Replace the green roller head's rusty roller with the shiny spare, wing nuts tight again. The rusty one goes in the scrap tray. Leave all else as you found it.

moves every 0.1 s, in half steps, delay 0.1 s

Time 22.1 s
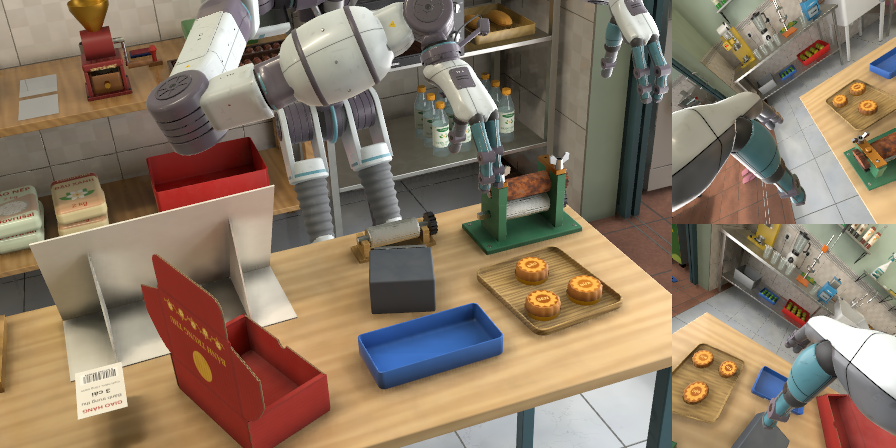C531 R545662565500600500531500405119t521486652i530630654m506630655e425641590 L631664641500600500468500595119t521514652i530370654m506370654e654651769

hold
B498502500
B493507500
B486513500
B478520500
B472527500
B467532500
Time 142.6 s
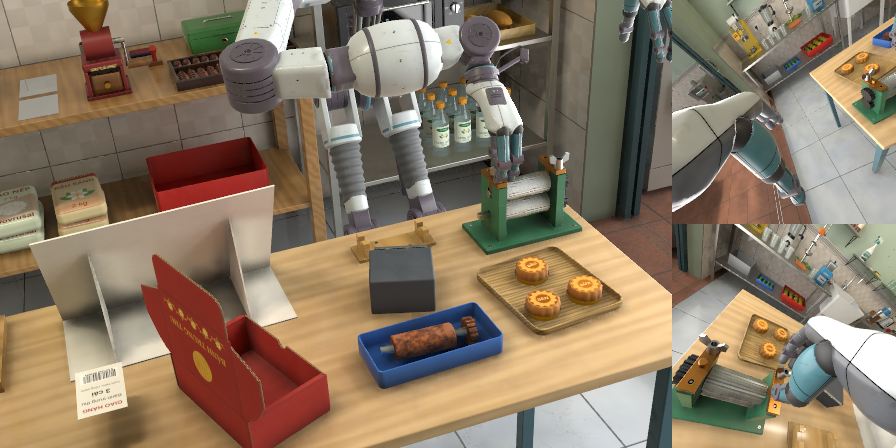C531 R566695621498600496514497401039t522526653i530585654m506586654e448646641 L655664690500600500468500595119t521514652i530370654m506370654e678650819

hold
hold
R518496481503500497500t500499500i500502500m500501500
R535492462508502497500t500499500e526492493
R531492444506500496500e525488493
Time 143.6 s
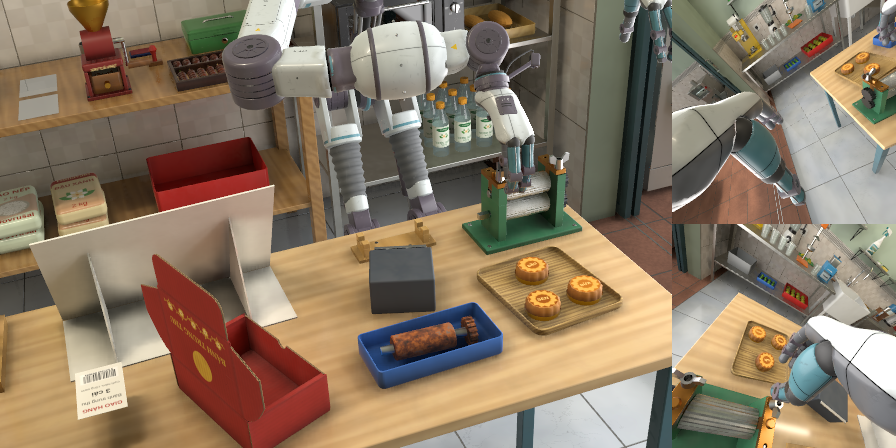C531 R566694607499600500514500401038t525529653i530587654m506587654e445643641 L655664690500600500468500595119t521514652i530370654m506370654e678650819

R468504552t495501500e467506506
R501502561e497508501
R536502549t498497500e535508494
R557500525t500496500e555504492
R559502491t502496501e558502491
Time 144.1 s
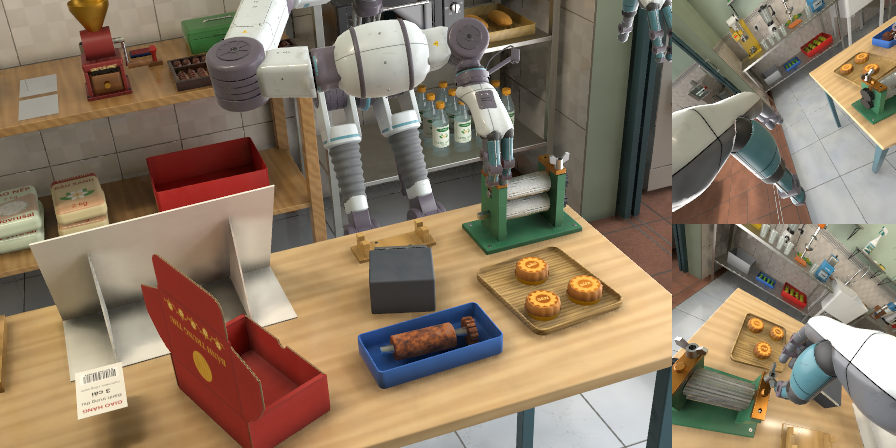C531 R564694618500600500514500401035t518532652i530587654m506587654e446645641 L654664690500600500468500595119t521514652i530370654m506370654e678650819

R546502465t503497501e544498492
R515502446t505499501e514496497
R484498442t504502500e482494501
R454498460t503504500e455494506
R440500489t500506499e439498508
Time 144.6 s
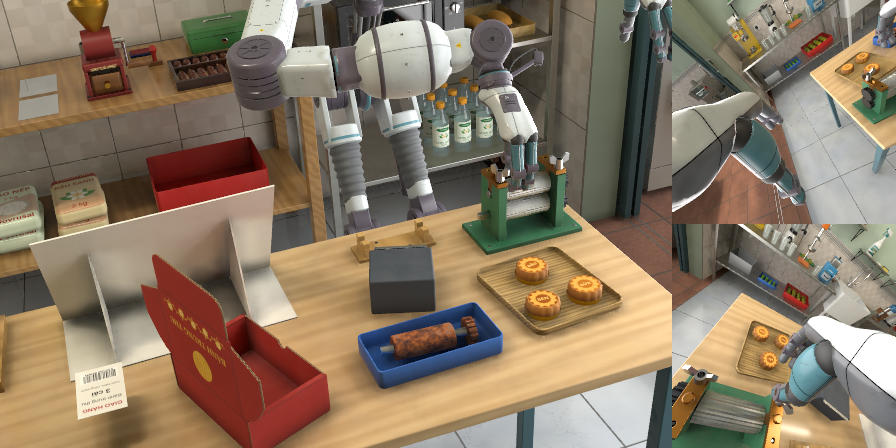C531 R570694608499600500514500401042t524525654i530587654m506587654e449644640 L655664690500600500468500595119t521514652i530370654m506370654e678651819

R444500523e442500509
R462500547t495502499e460504510
R498502559t495499500e495506502
R528502554t497497500
R555504529t498496501
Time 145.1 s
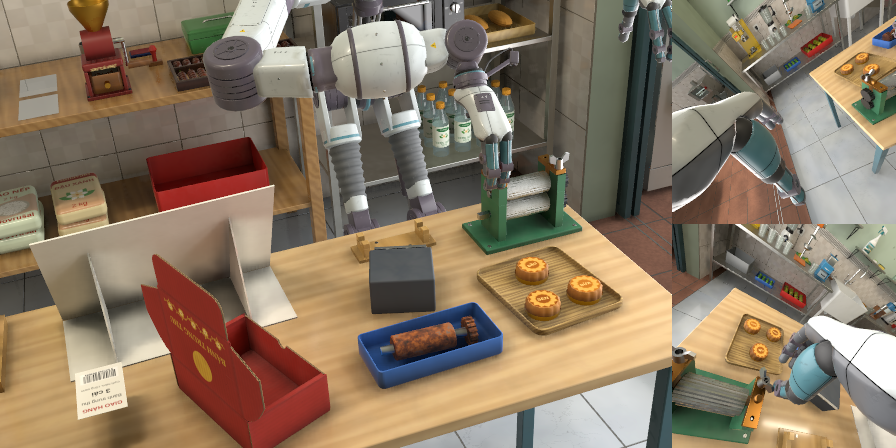C531 R562694616500600500514500401034t521533652i530587654m506587654e443645642 L654664690500600500468500595119t521514652i530370654m506370654e678651818

R562500497t500495501
R548500465
R522500446t504499500e519492497
R486500445t504502500e485490500
R457500457t503504500e457490504
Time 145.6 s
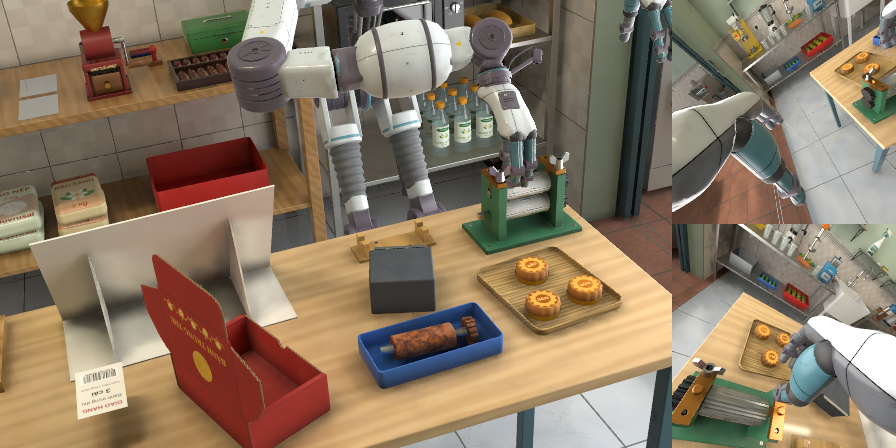C531 R572694611499600500514500401043t521524654i530587654m506587654e451644640 L655664690500600500468500595119t521514652i530370654m506370654e678650819

R441502487t500506499e441498508
R440500515t496505499e440500510
R461500545t494503499e460504508
R489502560t494500500e488506504
R526502553t497498501e525508497
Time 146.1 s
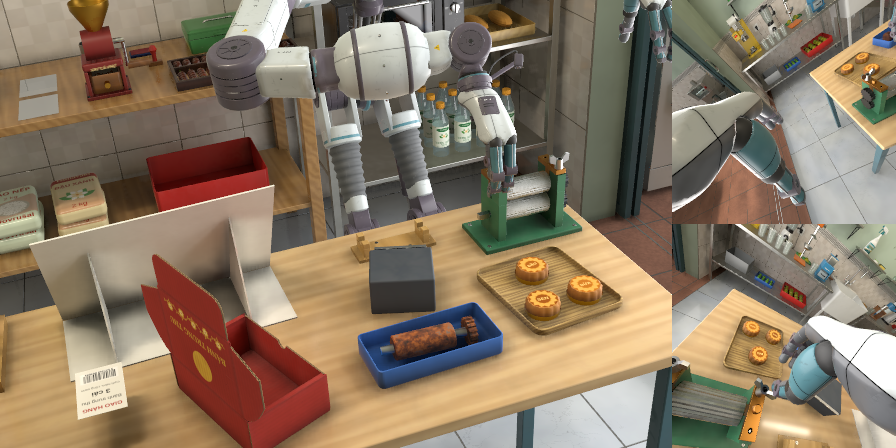C531 R561694612500600500514500401034t521533652i530587654m506587654e441644642 L654664690500600500468500595119t521514652i530370654m506370654e678651818

R553502534t499497501e551506492
R560502500t500496501e558502491
R552502471t502496500e551498492
R523500447t504498500e521496496
R493500441t505502500e492494499
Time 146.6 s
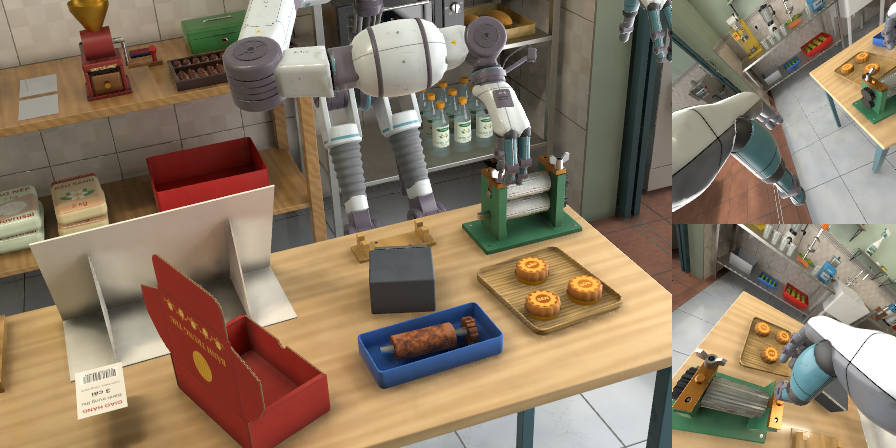C531 R572695614499600500514500401041t518525653i530587654m506587654e452645640 L655664690500600500468500595119t521514652i530370654m506370654e678650819

R460500456e460494503
R442500479t501506499e441496508
R440500515t498506499e440500510
R455500542t495503499e453502509
R487502559t495500500
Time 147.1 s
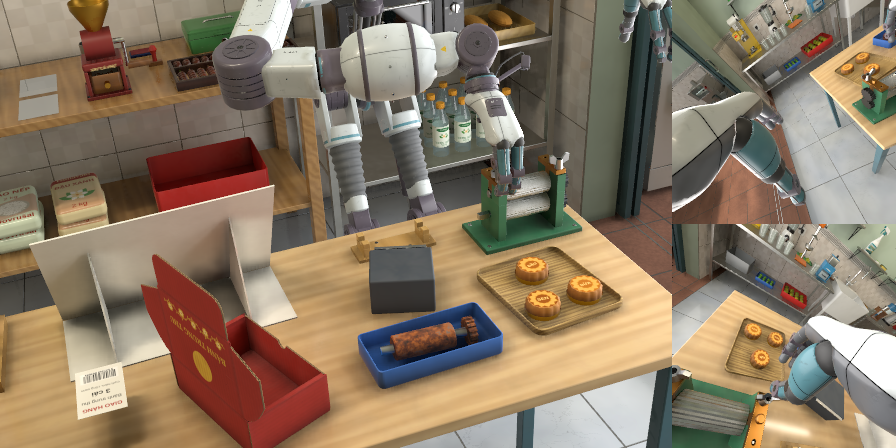C531 R562694609500600500514500401034t525533653i530587654m506587654e441644642 L655664690500600500468500595119t521514652i530370654m506370654e678651818

R521500556t497497501
R549500533t498496501
R561502505t500496501
R548502483t502496501e546496493
R530500473
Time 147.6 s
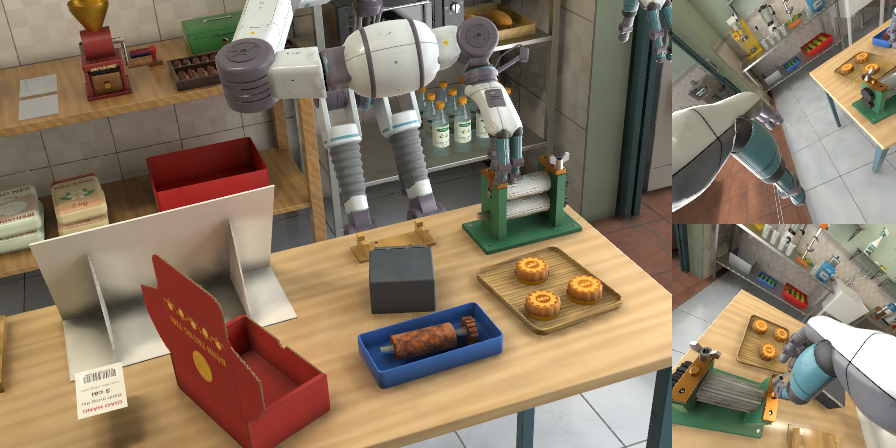C531 R569695617499600500514500401039t517528653i530587654m506587654e450646641 L655664690500600500468500595119t521514652i530370654m506370654e678650819

R512498477t505501500
Rt506506499
Rt508510499
Rt508513499
Rt509514499
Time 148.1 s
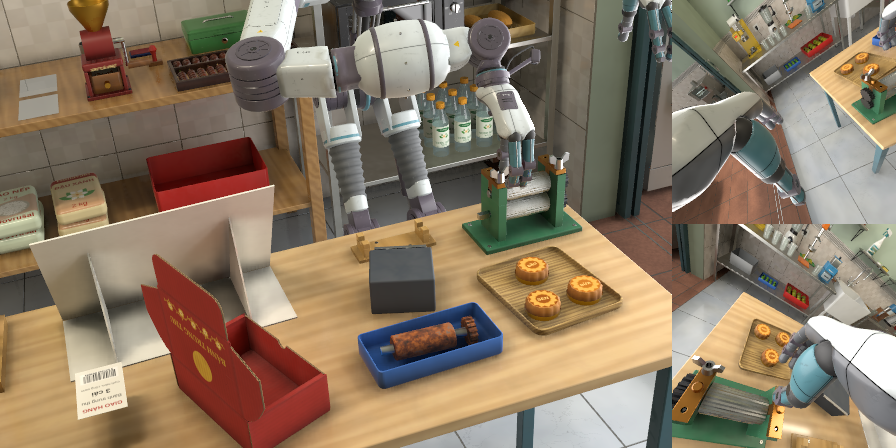C531 R571695614499600500514500401047t517520654i530587654m506587654e451645640 L654664690500600500468500595119t521514652i530370654m506370654e678650819

Rt509516498
Rt509517498
Rt509518497
Rt509519497
Rt509519497
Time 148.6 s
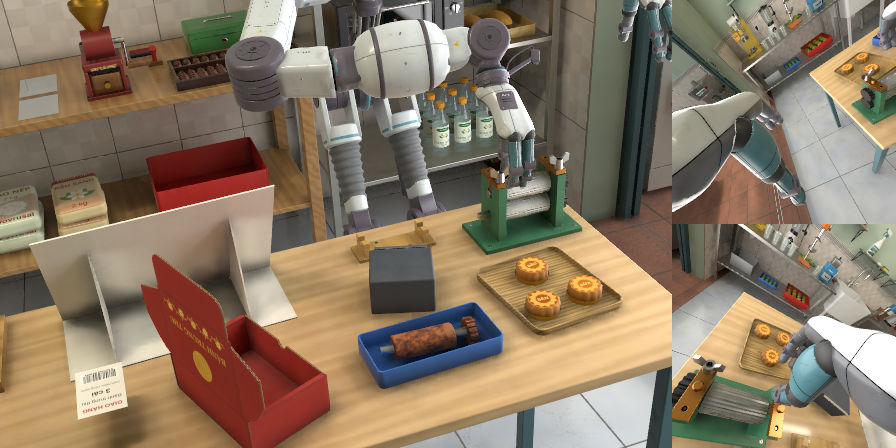C531 R571695615499600500515500401044t520523653i530587654m506587654e451645640 L654664690500600500468500595119t521514652i530370654m506370654e678651819

Rt509520497
Rt509520497
Rt508520496
Rt508520496
R502498494t508521496
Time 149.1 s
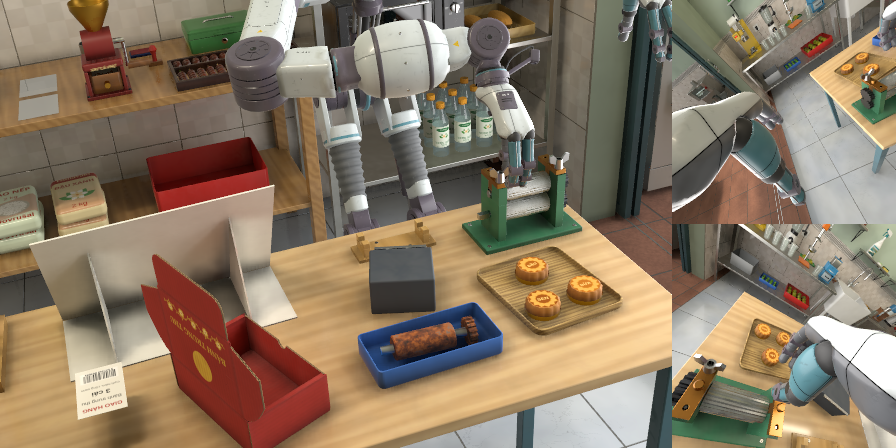C531 R571695615499600500515500401041t522526654i530587654m506587654e451645640 L654664690500600500468500595119t521514652i530370654m506370654e678650819

R492494510
R483488521t507521496
R483480517
R487470506t501510497
R492458499t498504498e493474495
